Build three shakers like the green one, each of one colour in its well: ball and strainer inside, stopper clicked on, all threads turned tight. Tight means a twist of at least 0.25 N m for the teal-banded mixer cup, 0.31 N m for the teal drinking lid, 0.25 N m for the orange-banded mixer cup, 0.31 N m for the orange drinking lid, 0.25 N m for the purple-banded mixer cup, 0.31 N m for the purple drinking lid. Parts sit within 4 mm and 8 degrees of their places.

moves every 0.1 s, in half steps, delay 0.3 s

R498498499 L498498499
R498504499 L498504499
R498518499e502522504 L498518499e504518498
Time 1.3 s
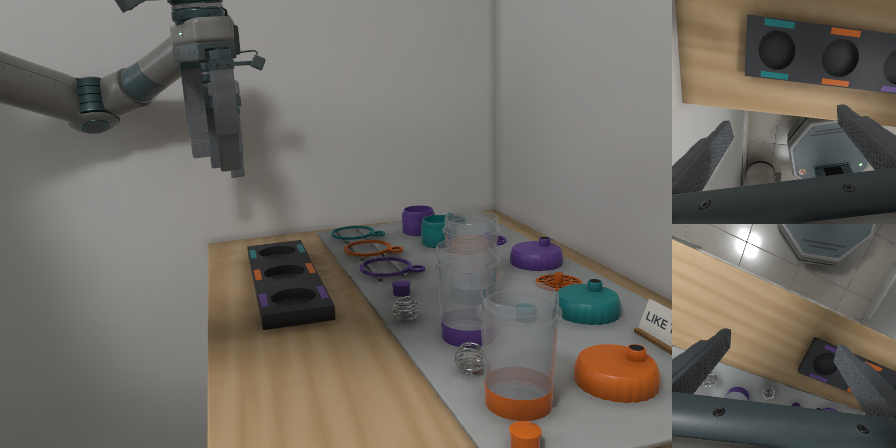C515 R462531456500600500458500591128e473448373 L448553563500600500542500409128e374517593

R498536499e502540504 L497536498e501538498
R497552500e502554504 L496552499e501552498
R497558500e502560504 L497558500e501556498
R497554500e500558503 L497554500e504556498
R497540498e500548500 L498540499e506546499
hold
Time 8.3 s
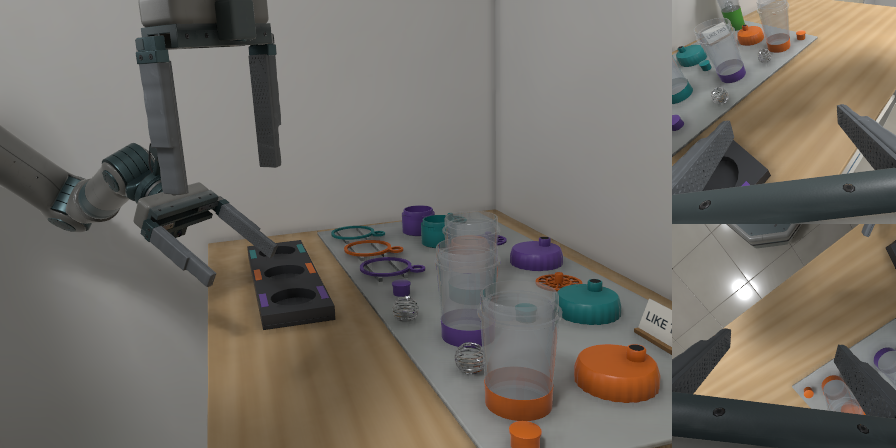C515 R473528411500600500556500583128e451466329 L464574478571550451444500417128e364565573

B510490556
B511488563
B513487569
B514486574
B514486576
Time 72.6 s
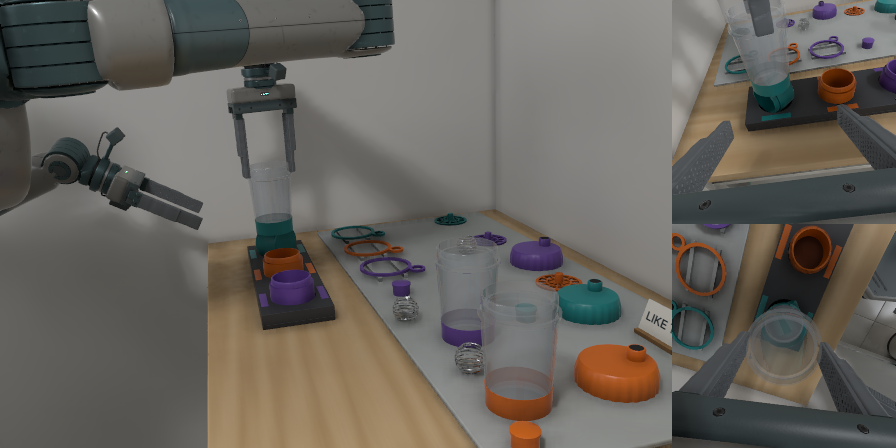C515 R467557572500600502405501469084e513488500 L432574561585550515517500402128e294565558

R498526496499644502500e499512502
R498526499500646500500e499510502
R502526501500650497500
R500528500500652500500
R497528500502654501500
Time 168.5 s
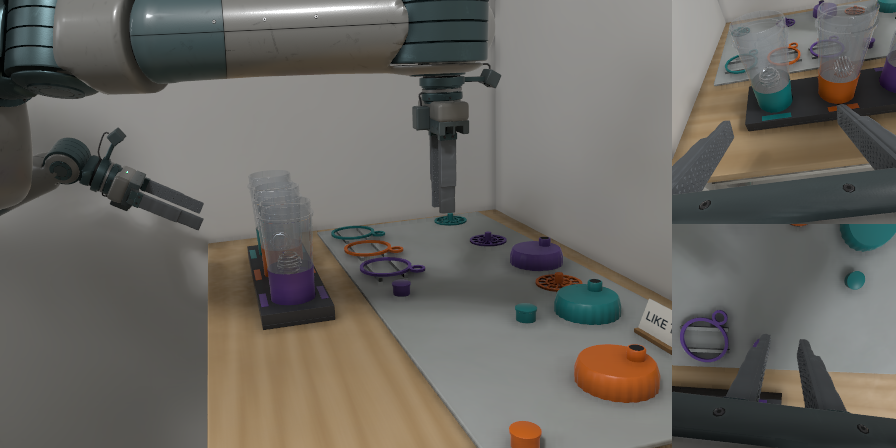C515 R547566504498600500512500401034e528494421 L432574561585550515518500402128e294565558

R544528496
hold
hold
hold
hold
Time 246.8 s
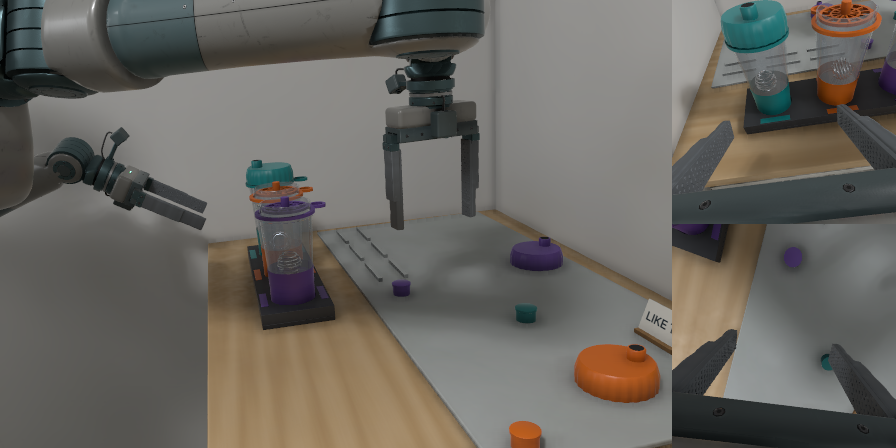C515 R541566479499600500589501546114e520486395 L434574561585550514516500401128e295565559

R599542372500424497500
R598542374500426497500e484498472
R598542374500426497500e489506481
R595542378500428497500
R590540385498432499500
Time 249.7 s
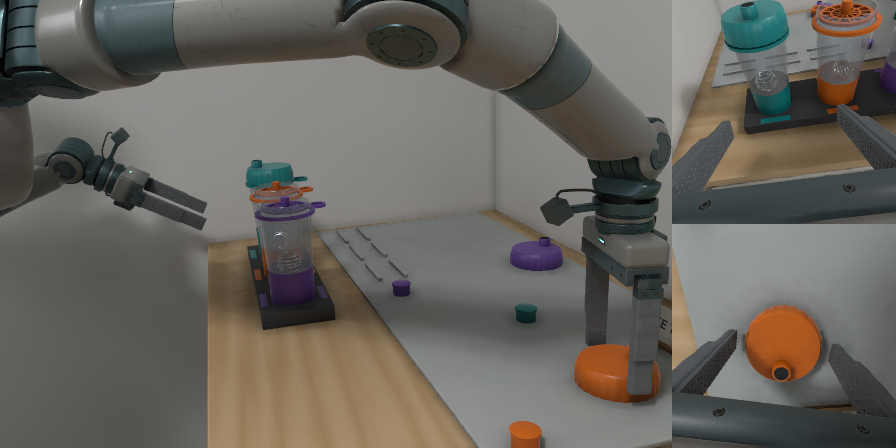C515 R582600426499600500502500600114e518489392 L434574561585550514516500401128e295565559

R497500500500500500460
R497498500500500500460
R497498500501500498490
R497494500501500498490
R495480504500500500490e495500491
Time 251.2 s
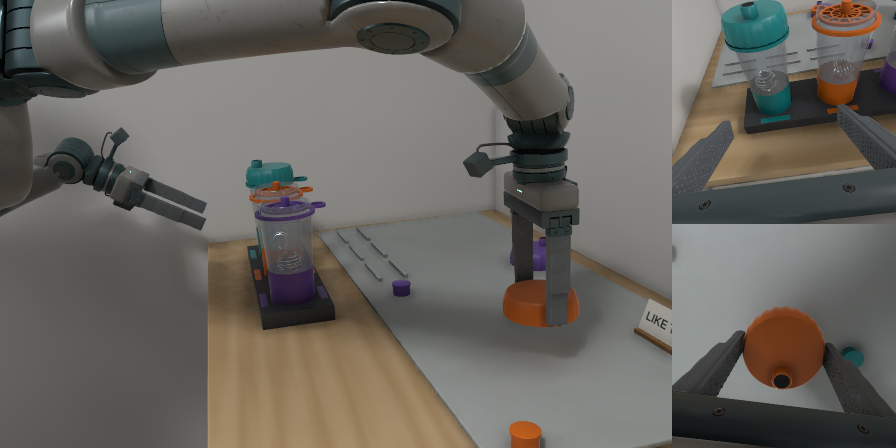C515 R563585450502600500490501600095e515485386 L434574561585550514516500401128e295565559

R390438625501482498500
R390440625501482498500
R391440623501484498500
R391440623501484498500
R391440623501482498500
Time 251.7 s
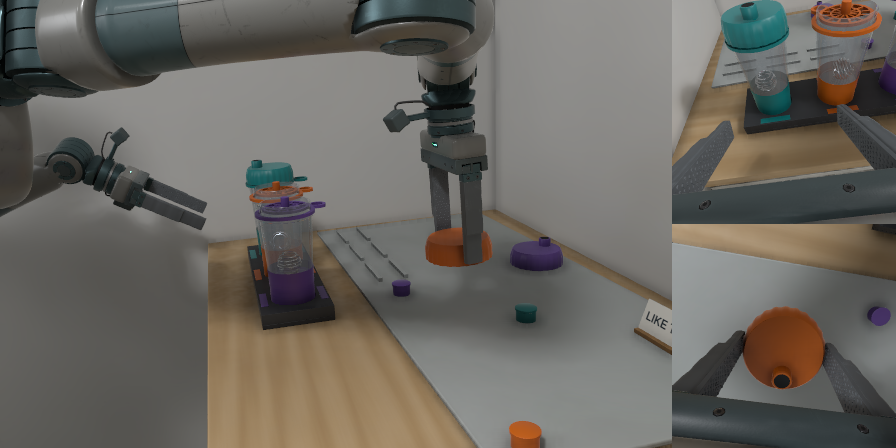C515 R539571479504600501476500597095e520487396 L434574561585550514516500401128e295565559

R390442625501482498500
R390444625501482498500
R389444624501482498500e524512655 Le502500501
R389444627503482500500
R389444627501482498500
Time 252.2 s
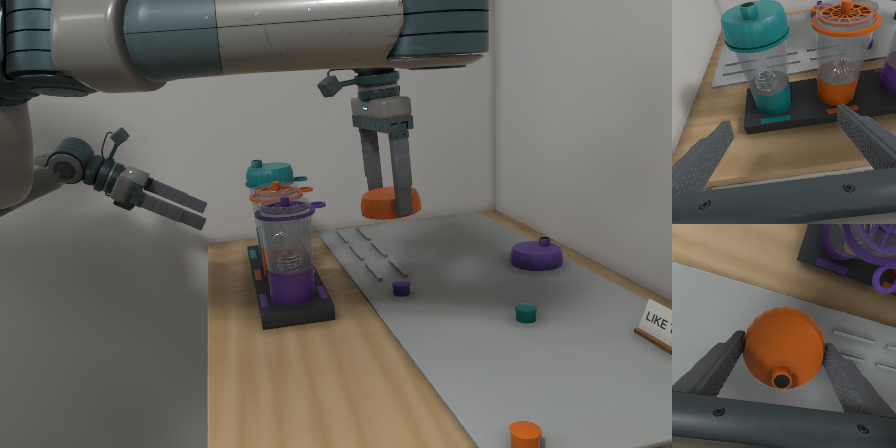C515 R518559505506600502464501593095e529493421 L434574561585550514516500401128e295565559

R387448625501484498500
R391452623501484498500
R396458617501484498500e472488663
R415470593503486500500
R437482568503490500500
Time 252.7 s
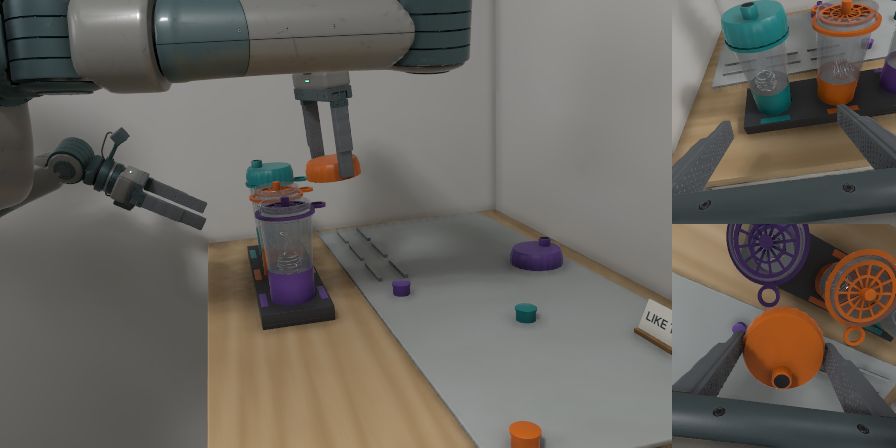C515 R498549530507600503454501589095e530493448 L434574561585550514516500401128e296565559

R463492537
hold
hold
hold
hold
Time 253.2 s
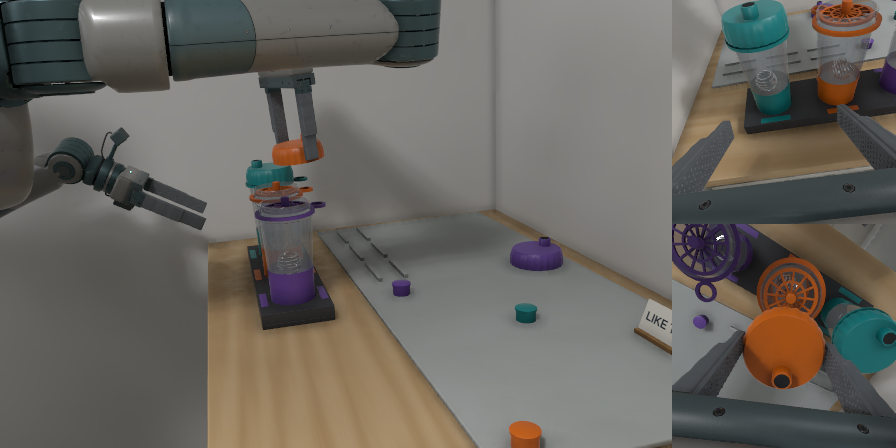C515 R484545546507600504447500585095e526492474 L434574561585550514516500401128e296565559

R461516475
R432532454
R425546450
R443546463
R468540480
R486528492500500500500
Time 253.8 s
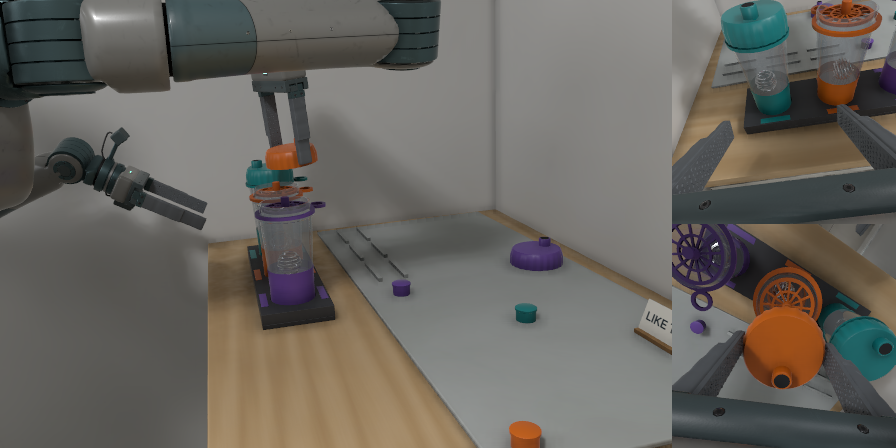C515 R479547544507600505447500585095e526493474 L434574561585550514516500401128e296565559

R498516499
R503508502500500500500
R503506502496500505500
R502506501494500511500
R498510499493500512500
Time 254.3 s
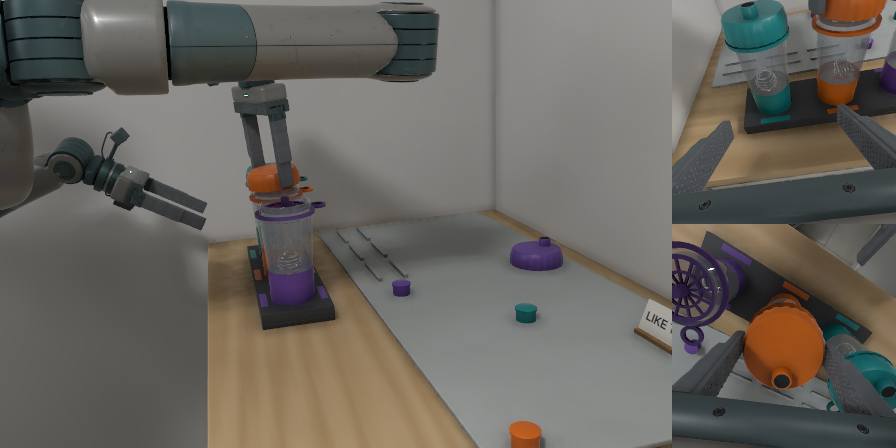C515 R472555539507600504447500585095e525497475 L434574561585550514516500401128e296565559

R495514496494504511500
R495512496496528505500
R496506499498560503500
R496504499500596503500e498498503
R496504499500622503500
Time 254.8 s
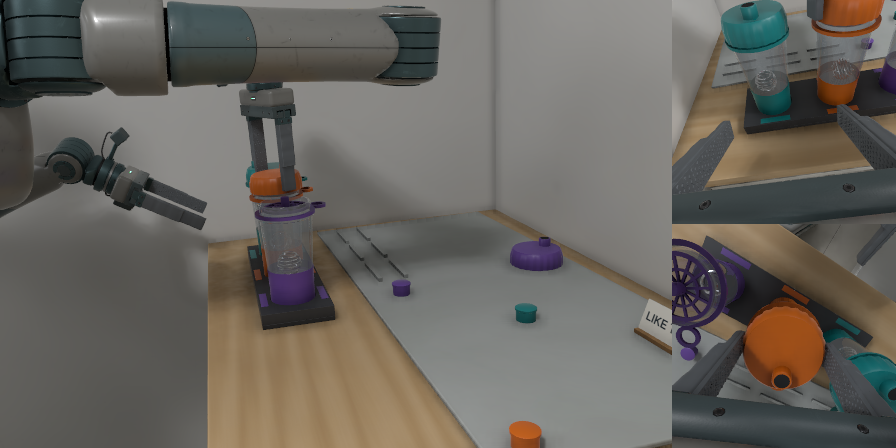C515 R473557540501600501448500585095e525498474 L434574561585550514516500401128e296565559

R497504498502638501500
R497504498502644501500
R496504499502646501500
R496504499500646500500
R497504500500646500500e500506500
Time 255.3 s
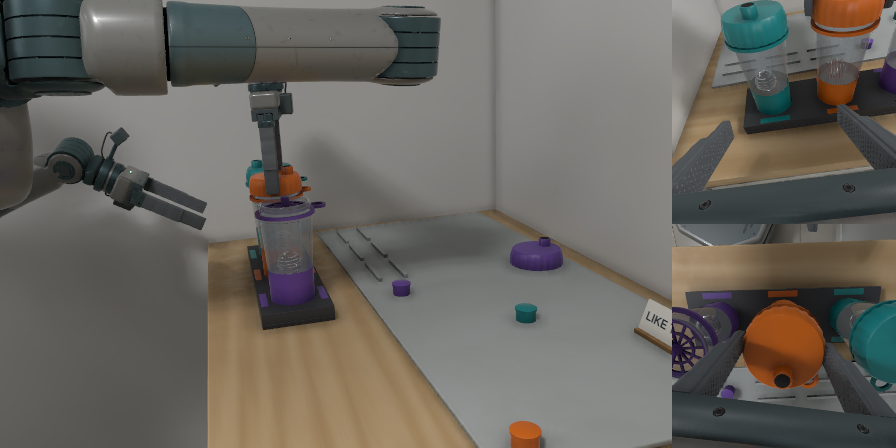C515 R473558540500600500511500599094e525498474 L434574561585550514516500401128e296565559

R497504500502646501500
R498504499503648500500
R498504499501648498500e500504500
R498504499500646500500
R497504500500646500500
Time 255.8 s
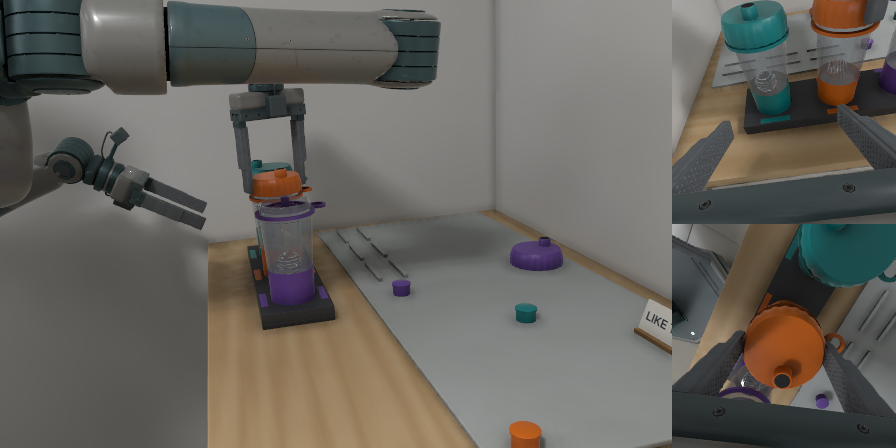C515 R473558540500600500595500531094e525499474 L434574561585550514516500401128e295564559

R497504500500646500500
R497504500500646500500e499502504
R498504499500646500500
R497504498500648500500
R497504498500648500500
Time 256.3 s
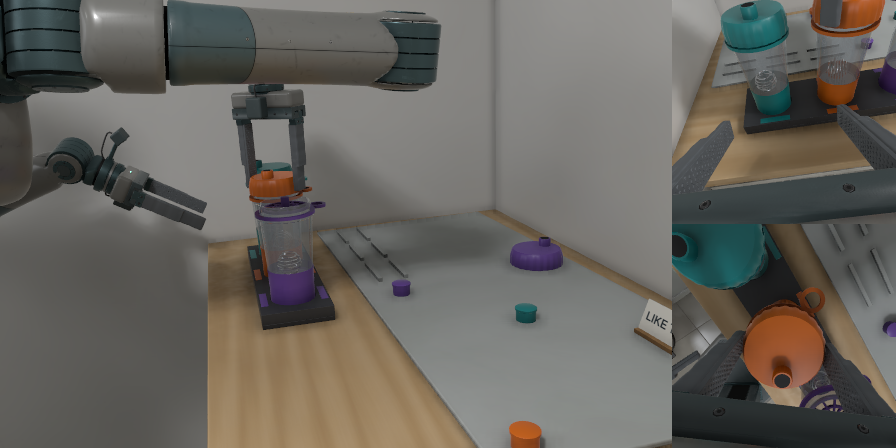C515 R473558540500600500574500433094e525500474 L434574561585550514516500401128e295564559

R496504499500644500500
R496504499500628500500e498502506
R496504499500608500500
R496504499500572500500
hold
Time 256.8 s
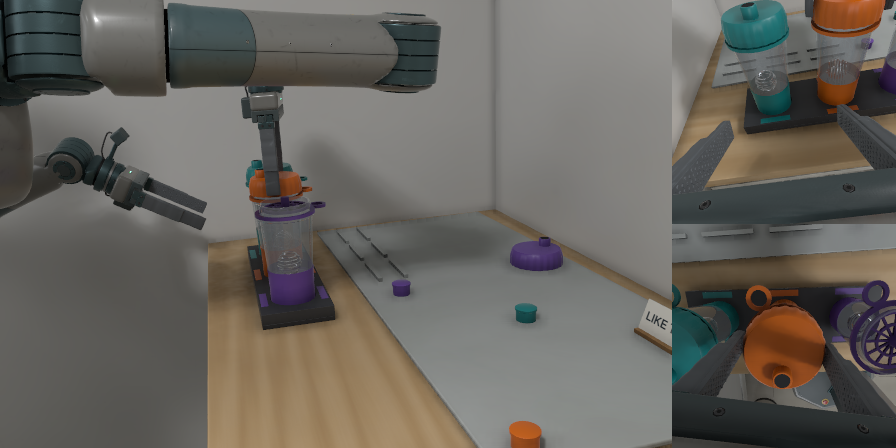C515 R473558540501600500480500402094e525500474 L434574561585550514516500401128e296565559

hold
hold
hold
hold
R497496498500500500516
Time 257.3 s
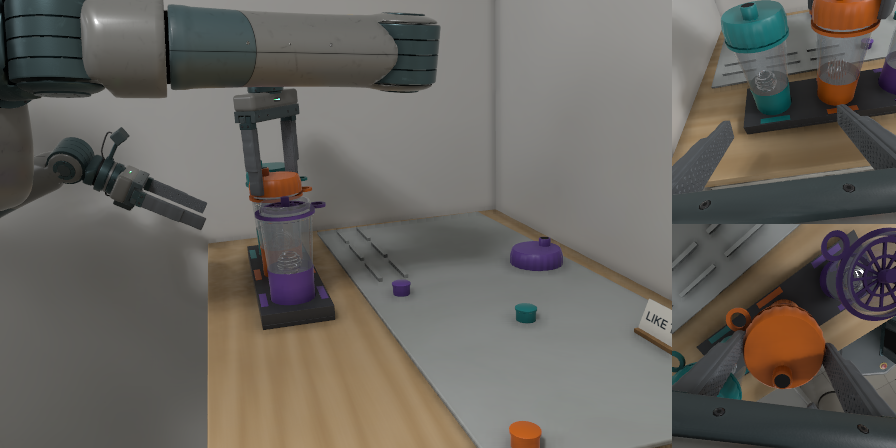C515 R473558540501600500444500417094e525500474 L434574561585550514516500401128e296565560

R497490498500496500500
R498488499500472500500
R497490500502442501500
R497494498500408500500
R497496498500382500500
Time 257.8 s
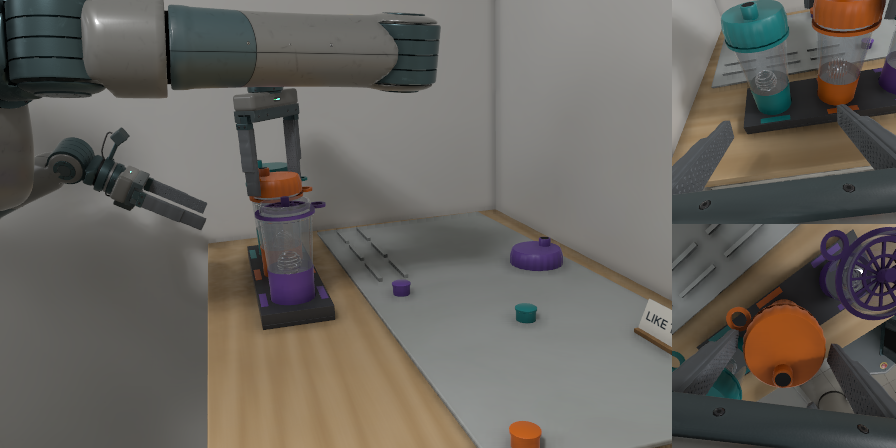C515 R473558540501600500447500415110e525500474 L434574561585550514516500401128e296565560

R497496498500368500500e500498500
R497496500500360500500
R497496500500358500500
R498496499500358500500
R498496499500358500500e499492504
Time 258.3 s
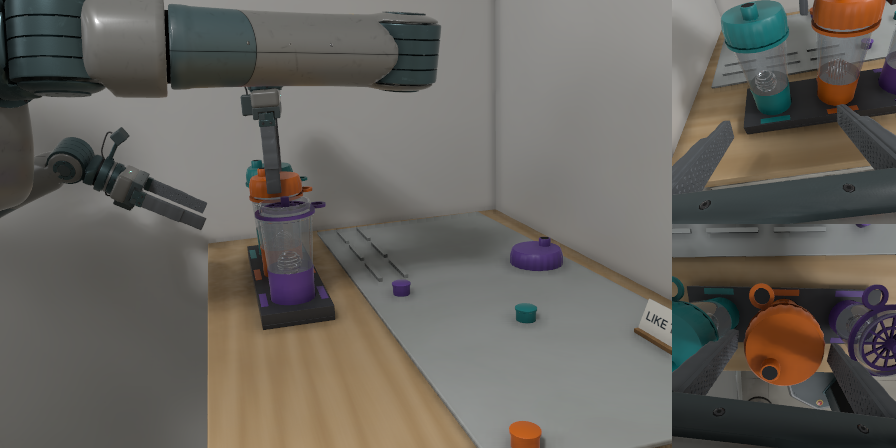C515 R473557540500600500525500403110e525500474 L434574561585550514516500401128e296565559

R497496498500358500500
R497496498500358500500
R497494498500360500500
R498496499500360500500
R498496499500358500500
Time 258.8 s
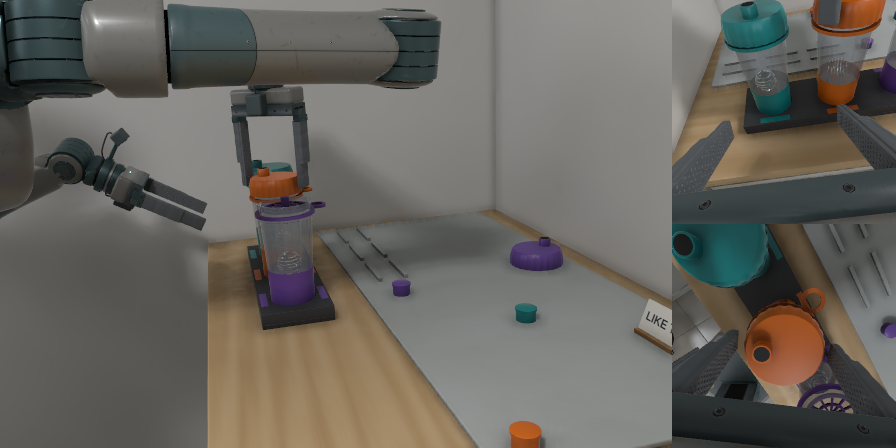C515 R473557540500600500592500461110e525499474 L434574561585550514516500401128e296565560

R498496499500358500500e500498500
R497496500500358500500
R496496499500358500500
R497498498500358500500
R497496498500358500500e500494503
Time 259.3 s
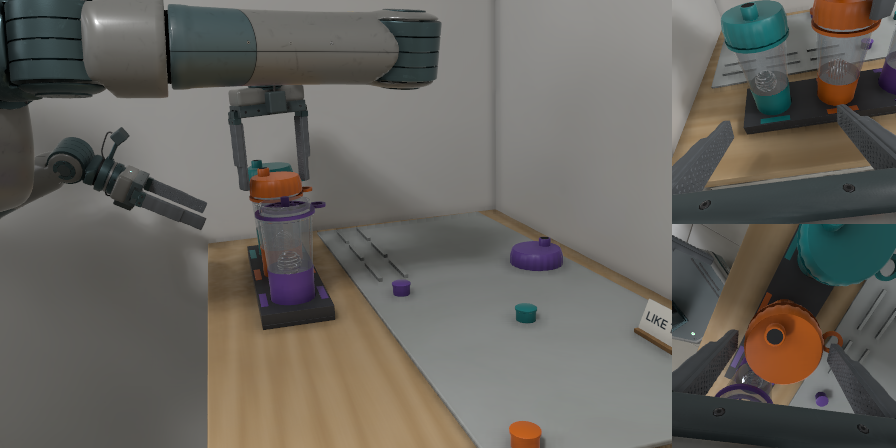C515 R473556540500600500581500558110e525499474 L434574561585550514516500401128e296565560

R498496499500358500500
R498496499500358500500
R498494499500358500500
R497496498500358500500
R497496498500358500500e499498502
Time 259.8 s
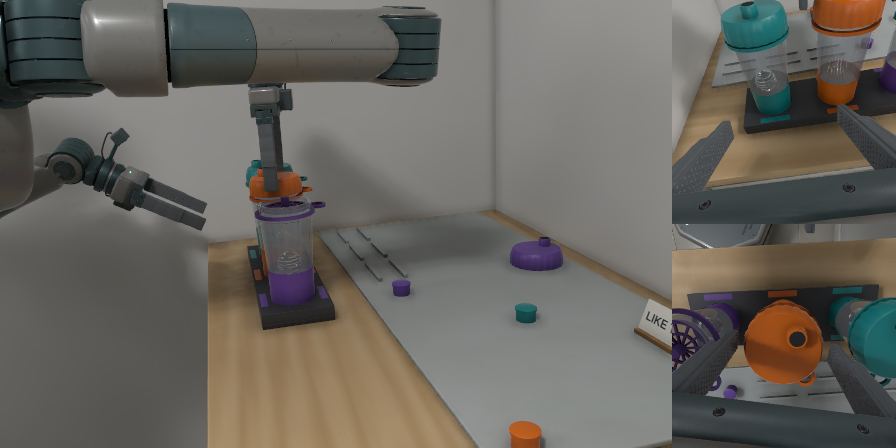C515 R473556540500600500482500598110e525498474 L434574561585550514516500401128e296565560

R497496498500360500500 Le500496497
R498496499500360500500
R498498499500358500500e498498506
R497496500500360500500
R497496500500376500500
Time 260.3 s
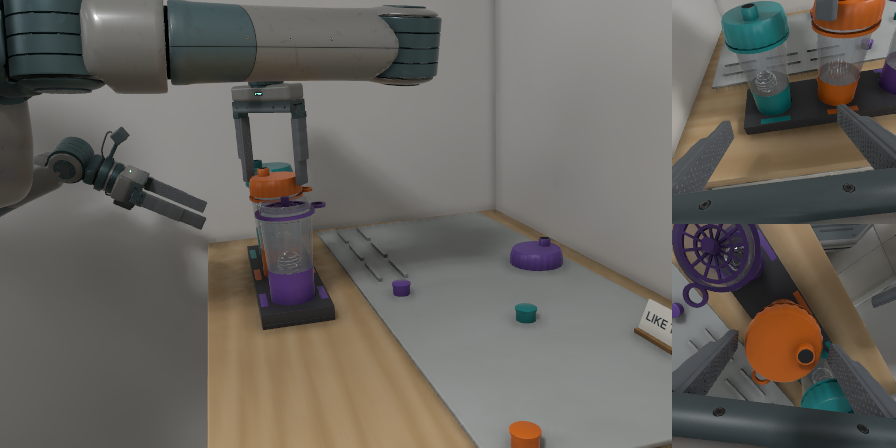C515 R473555540499600500411500545110e525498474 L434574561585550514516500401128e296564559

R497496498501398498500
R497496498501432498500
hold
hold
hold
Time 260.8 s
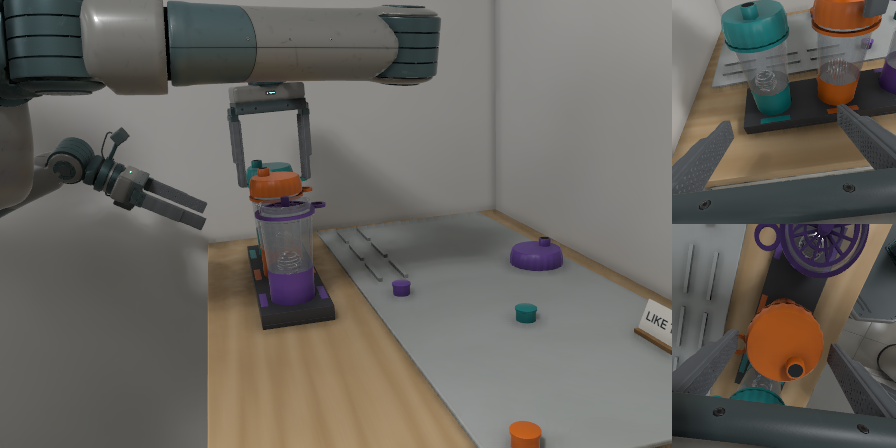C515 R473555540500600500409500459110e525498474 L434574561585550514516500401128e296565559

hold
hold
R498498499500500500460
R498498499500500500460
R498498499500500500460
R497498498500500500490
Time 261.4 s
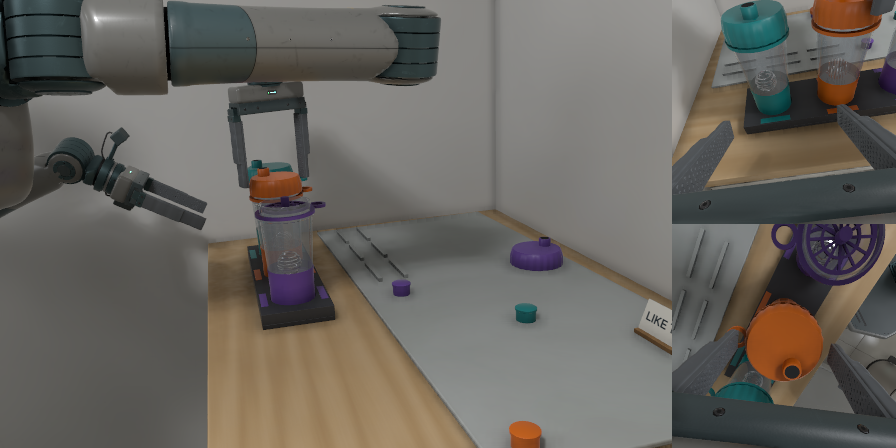C515 R473555540500600500413500450102e525498474 L434574561585550514516500401128e296565559

R497500498500516500490
R497502498500546500490
R497506498500582500500
R498510499500614500500e500504500
R497512500500634500500e500504500
R497512500500644500500e500506500
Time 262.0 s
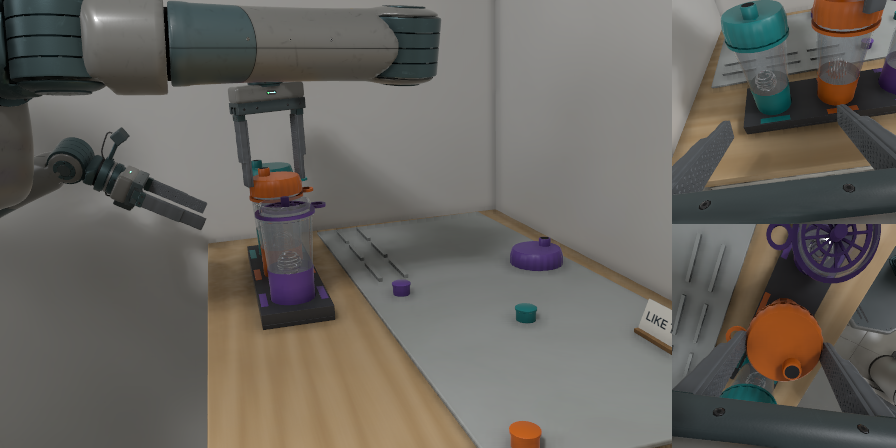C515 R473555540500600500407500463091e525498474 L434574561585550514516500401128e296565559

R496512499500648500500e500508500
R496512499500650500500e500510500
R496512499499652502500e501510498
R496512499499652502500e501510498
R496512499502650501500e499506502
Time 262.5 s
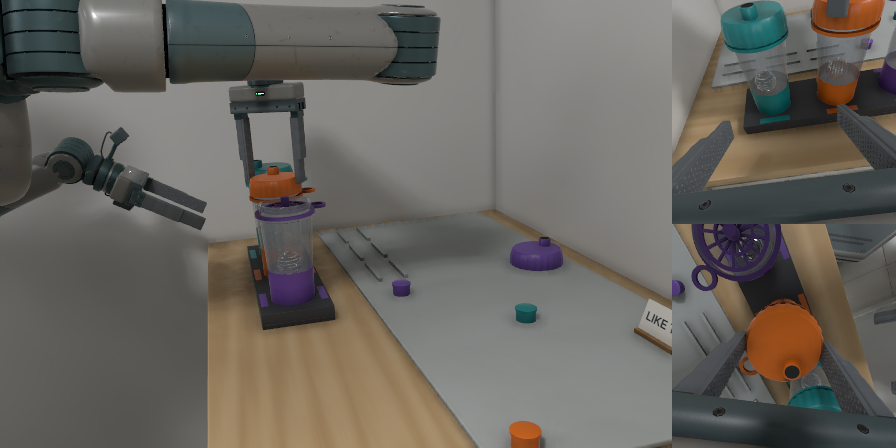C515 R473555539500600500417500555091e525498474 L434574561585550514516500401128e295564559

R497512500502650501500
R497514500502650501500
R497514500502650501500
R497512500500650500500
R497512500500650500500e499506502
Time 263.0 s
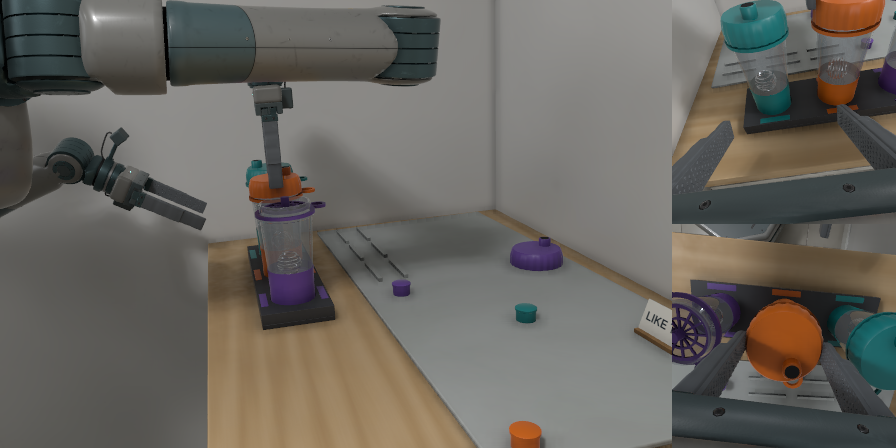C515 R473555539500600500499500600091e525498474 L434574561585550514516500401128e296565559

R497512500500652500500e499504502
R497514500500652500500e499504502
R497514500500652500500
R497518500500650500500
R497520500500650500500
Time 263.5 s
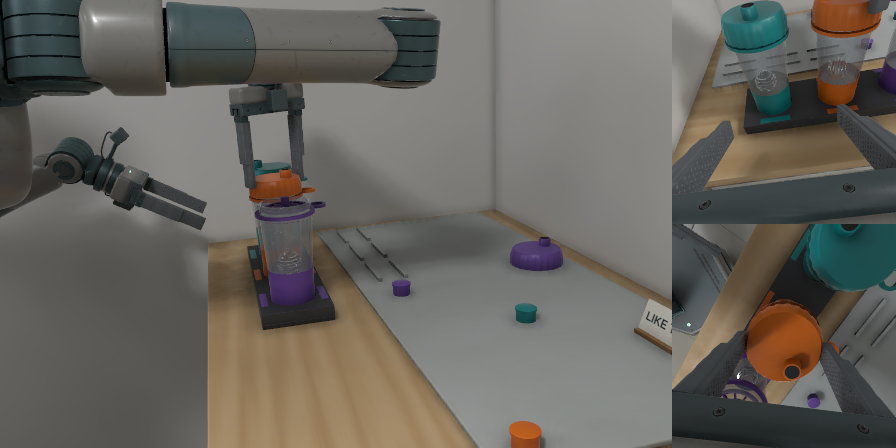C515 R473555539500600500592500539091e525499474 L434574561585550514516500401128e296565559

R497524500500650500500
R497526500500650500500
R497528500502650501500e500512497
R497530500502650501500
R497530500502652501500
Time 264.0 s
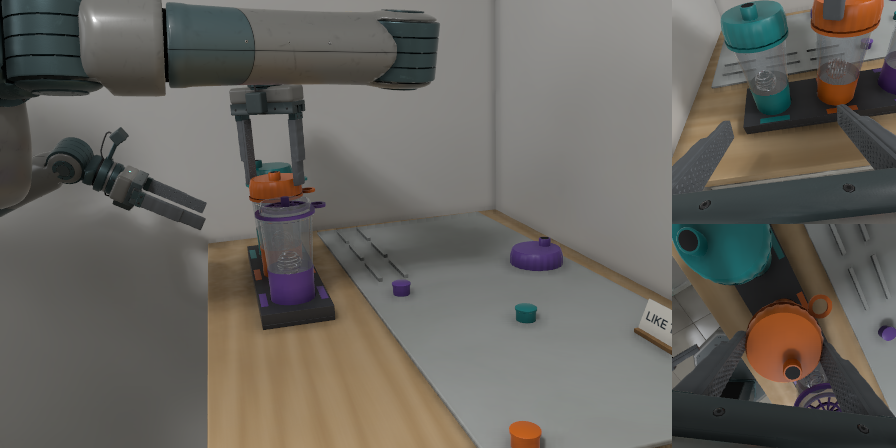C515 R473556539500600500584499446091e525500474 L434574561585550514516500401128e296565559

R497530500500642500500
R497530500500626500500
R497528500500594500500
R497528500500558500500
hold
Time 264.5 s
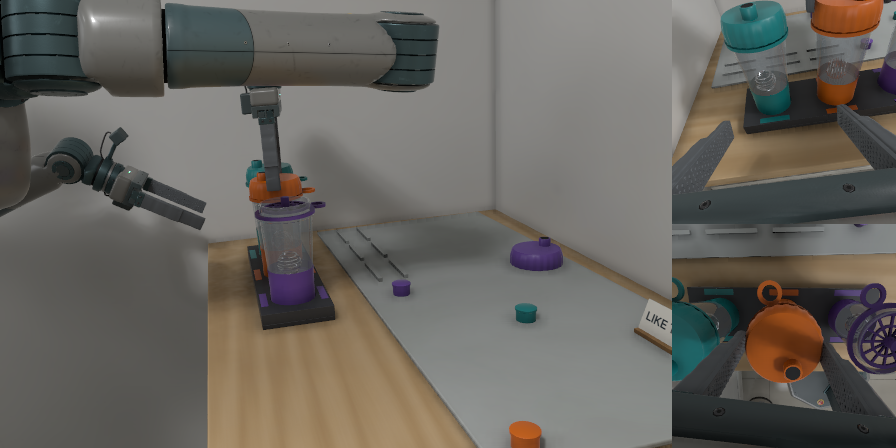C515 R473556539501600500485500401091e525501474 L434574561585550514516500401128e296565559

hold
R498526499499510502500
hold
R498524499
R498512499
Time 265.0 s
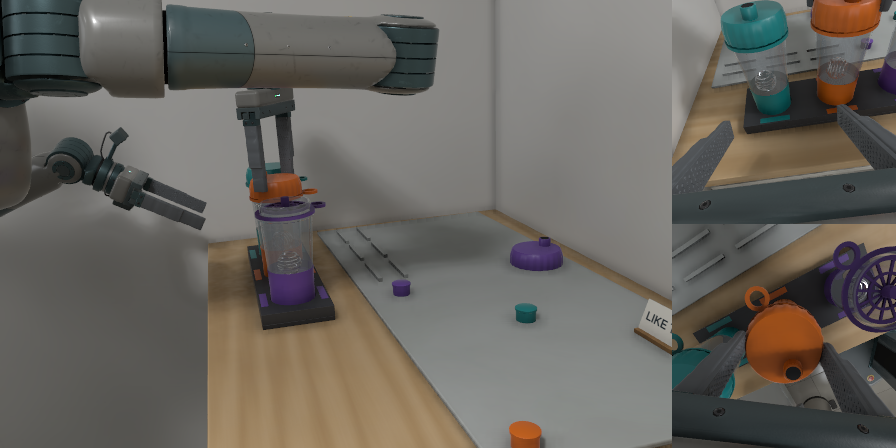C515 R473557540501600500457501410090e525501475 L434574561585550514516500401128e296565559

R496502499
R498500499499502502500
R498500499499494502500
R498500499500488503500
R497500498502486501500
R497500498502488501500
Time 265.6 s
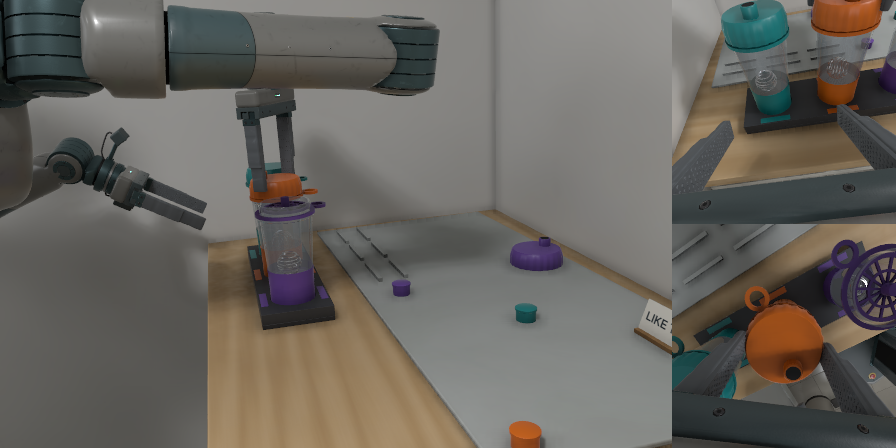C515 R473557540501600500455500411090e525501475 L434574561585550514516500401128e296565559

R496500499502494501520
hold
hold
hold
R498494496
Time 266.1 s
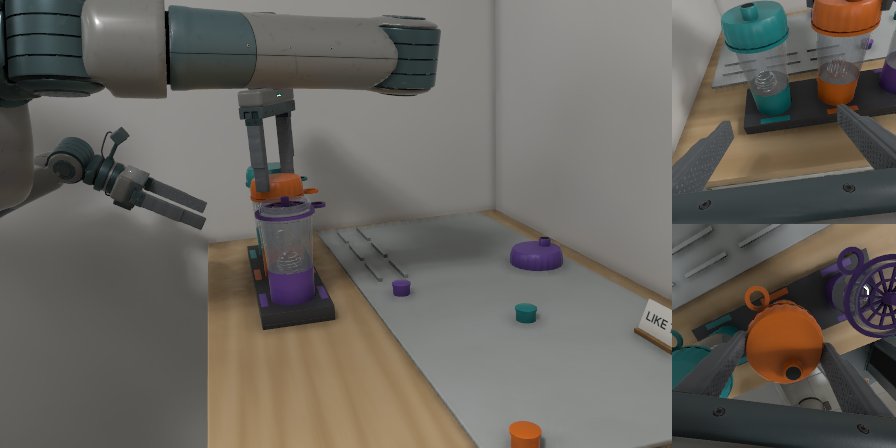C515 R473557540501600500461500408110e525501474 L434574561585550514516500401128e296565559

R497480498e500488503
R501460498e500476503
R524434498497498498500
R556422500496496495500
R598444500496494492500
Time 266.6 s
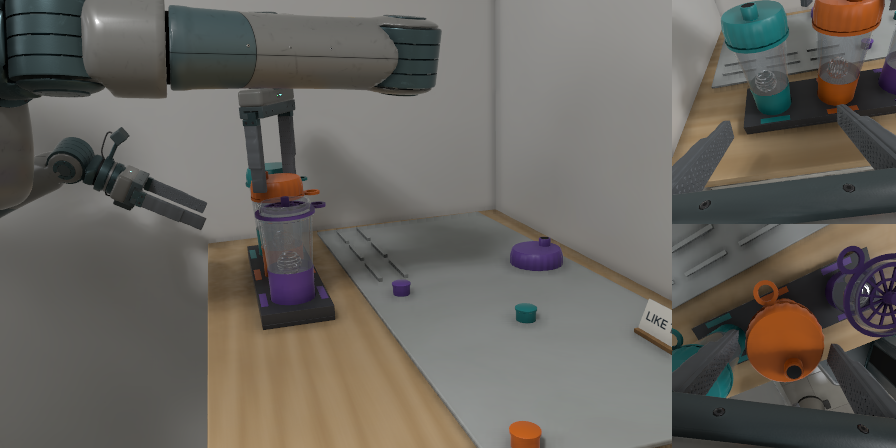C515 R473555540500600500461500408110e525500474 L434574561585550514516500401128e296565559

R634480500497494490504
R655516499496492489500
R664536498497492488500
R664546498497492488500
R662552500498492486500
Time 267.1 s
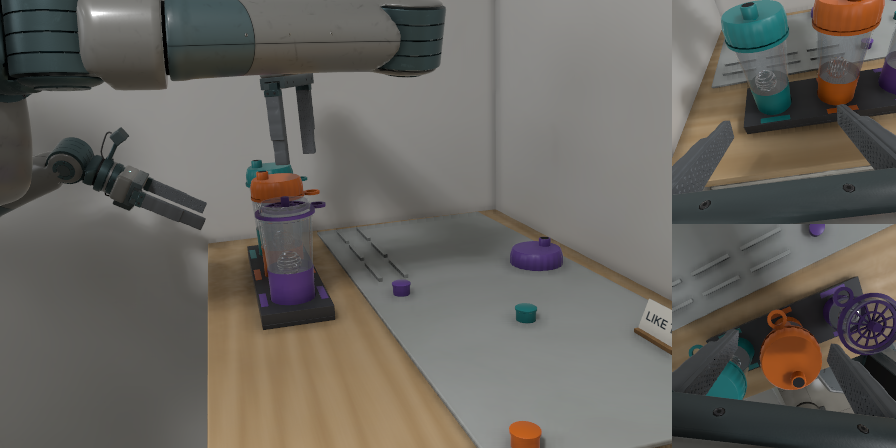C515 R487545540503600498464500407114e527494469 L434574561585550514516500401128e295564559

R662556500497492485500
R662558500497492485500
R661560501497492485500e501510496
R660564500498492486500
R658564502499492484500
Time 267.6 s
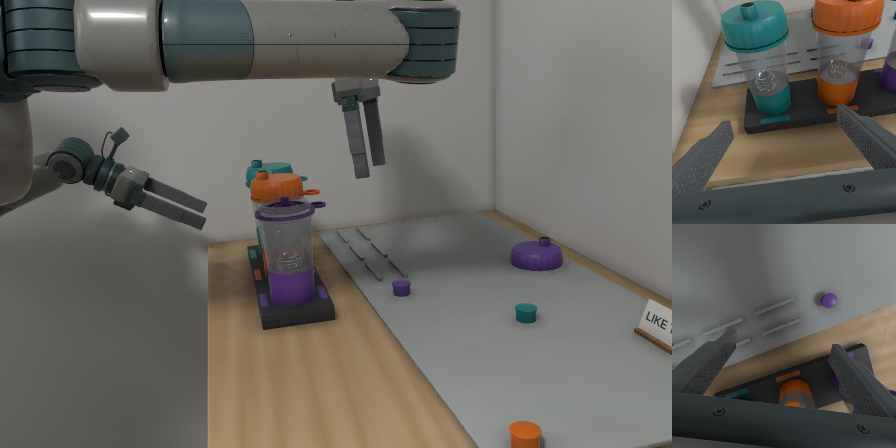C515 R521554540511599496469499405114e529497459 L434574561585550514516500401128e295564559

R658564502499492484500
R658566502499492484500
R657566500498492486500
R653566502498492486500
R643562502498492486500
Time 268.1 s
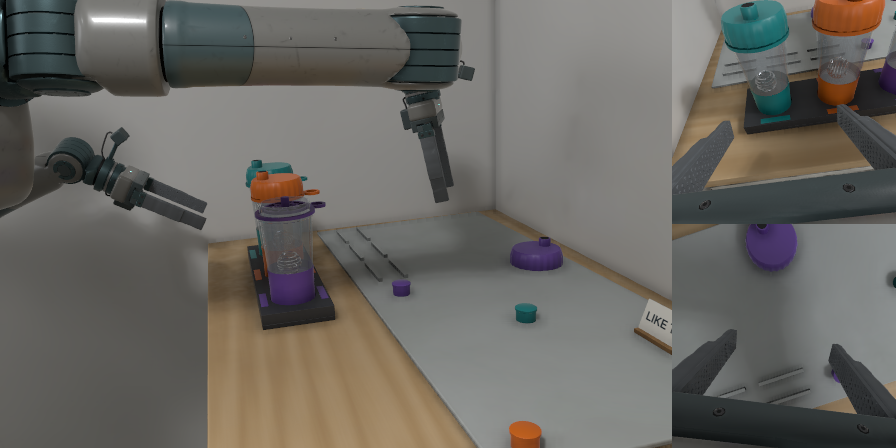C515 R558569540520598494475499403114e529501460 L434574561585550514516500401128e296565559

R616550501498494486500
R581536500
R546520500500496490500
R519506502502498494500
R504500501
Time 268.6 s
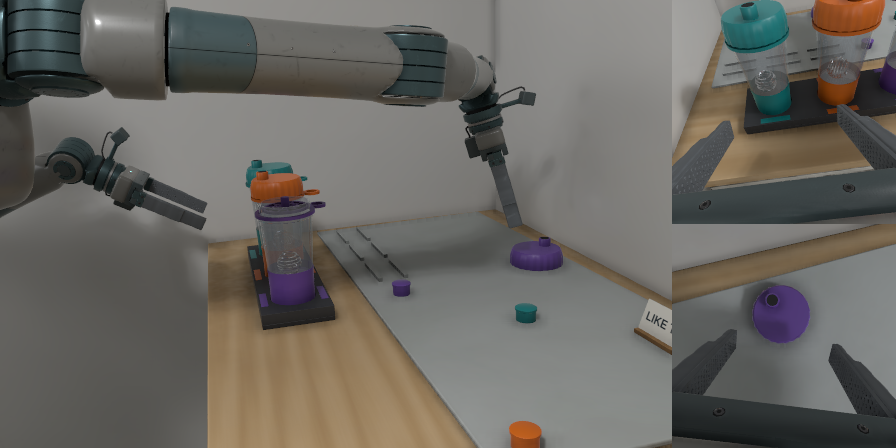C515 R586581540527596493479499402114e526505470 L434574561585550514516500401128e295565559

hold
hold
hold
hold
R505508496
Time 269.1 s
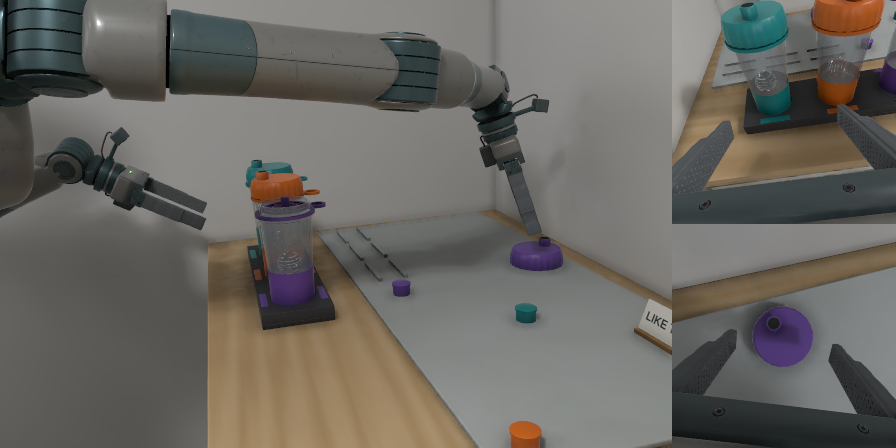C515 R592584540530595494481500402114e525507473 L434574561585550514516500401128e295565559

R514524495
R514554495
R510578497
R504578495
R500562497
R498536496
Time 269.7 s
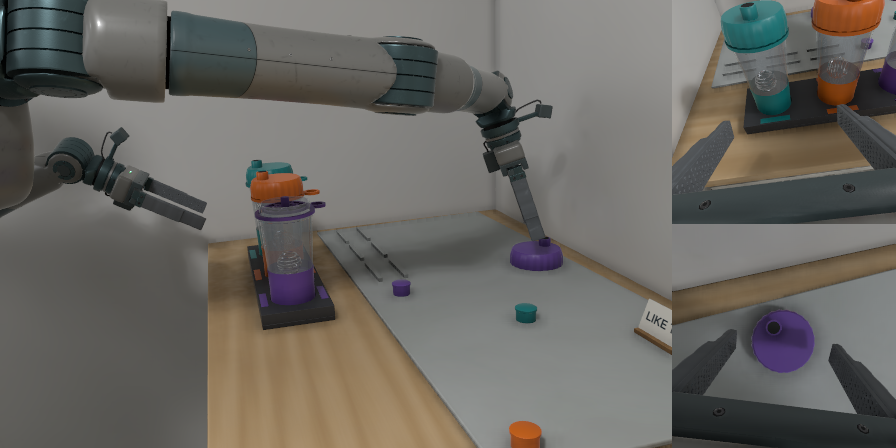C515 R594588540530595494481500402114e524509475 L434574561585550514516500401128e295565559

R497518498
R497506498
R496500499500500500460
R496498499500500500460
R497496498500500500460
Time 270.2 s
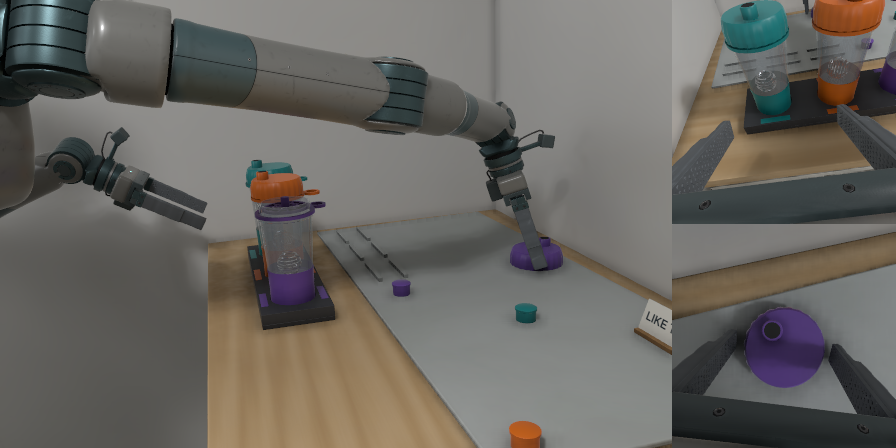C515 R595601539530595494481500402114e521515479 L434574561585550514516500401128e295565559

R497496498500500500490
R497494498500500500490
R492478497500500500490
R484460495
R461446488
R438438479
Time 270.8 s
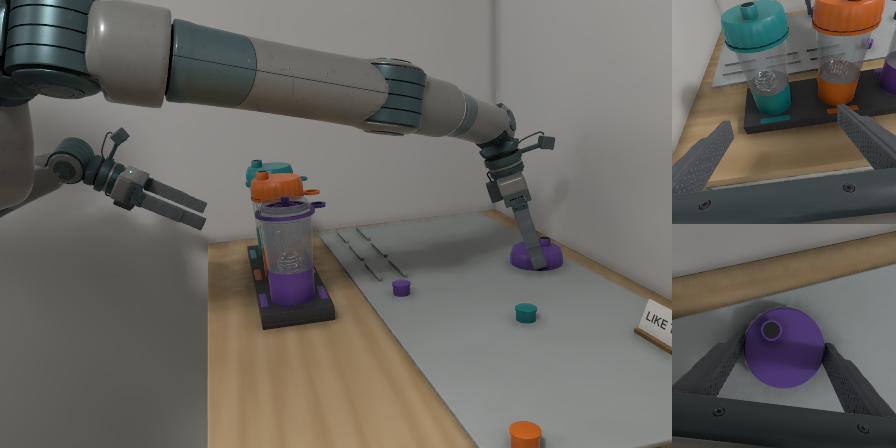C515 R595601539530595494481500402095e521515479 L434574561585550514516500401128e295565559

R415434472500498503500
R393428465e530458409
R375422461501498506500e526454411
R361418458
R352418453
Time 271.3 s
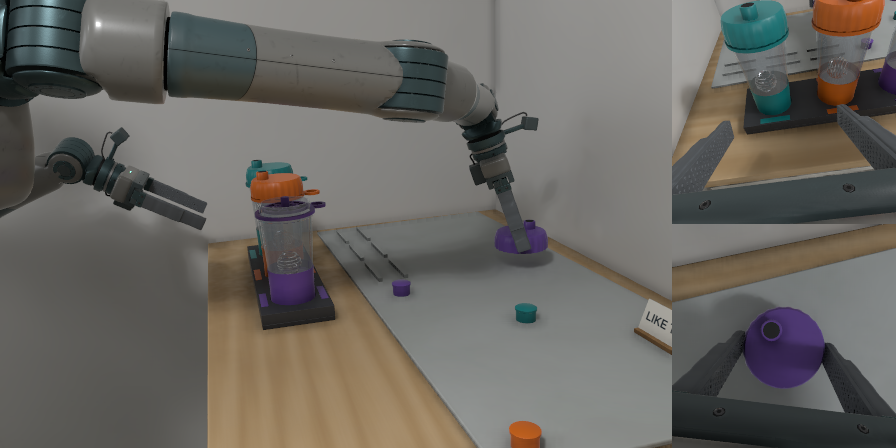C515 R585590536531595494481500402095e526510467 L434574561585550514516500401128e295565559

R349418453498500506500
R349418453498498506500
R349420453499498507500
R347422452
R347424452
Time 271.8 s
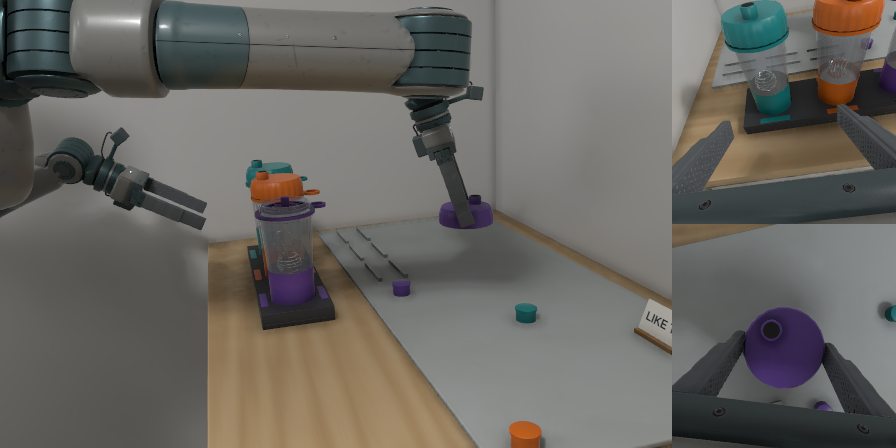C515 R556574528529596496482501402095e530501448 L434574561585550514516500401128e295565559

R346424451498500506500
R344426453498498506500
R346428451e502480517
R344430453499498504500e501480531
R343436451e500480548
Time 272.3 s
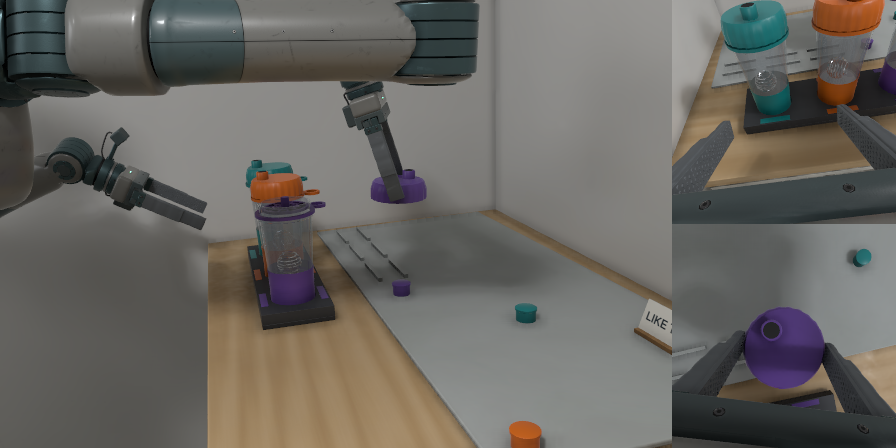C515 R525558519527596497483501401095e530497440 L434574561585550514516500401128e296565559

R343444451498498506500e498476564
R350454455e494458573 Le500500503
R380474462e494458566
R415492472498500503500e494468551
R451502485e498486529
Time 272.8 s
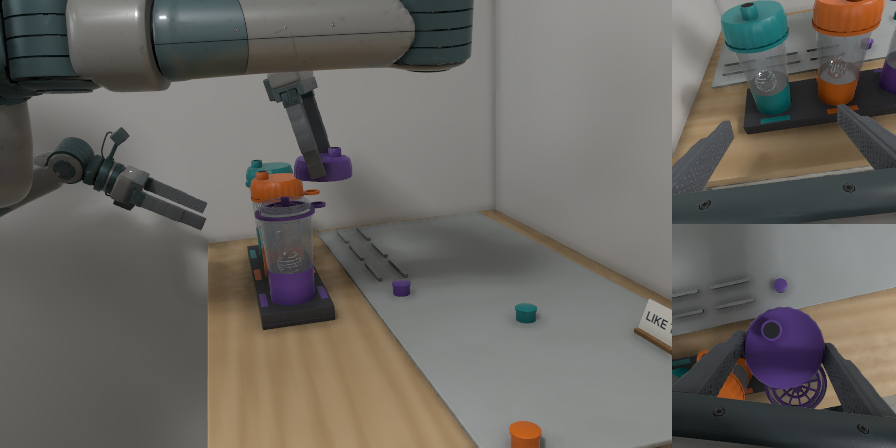C515 R493545510524597497485501401095e531492446 L434574561585550514516500401128e295565559

R476504492e499496514
hold
hold
R496498499
hold
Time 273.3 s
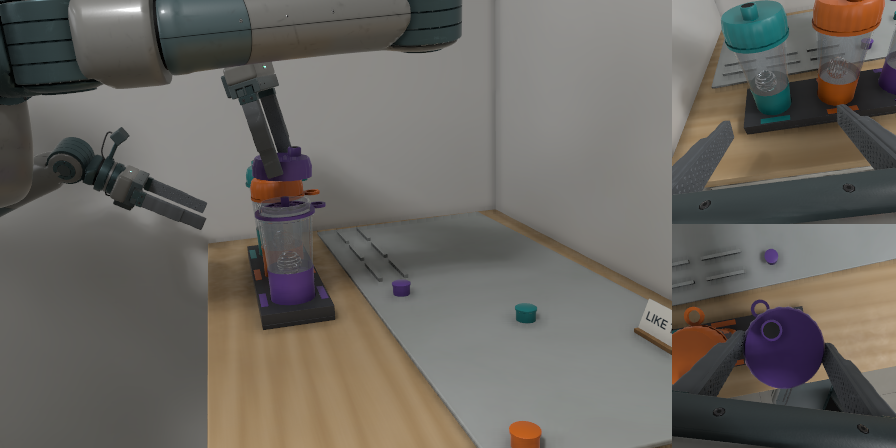C515 R480544506523597496485500401095e530487456 L434574561585550514516500401128e296565559

R498516499
R501548498
R502564497
R501554498
R496532499
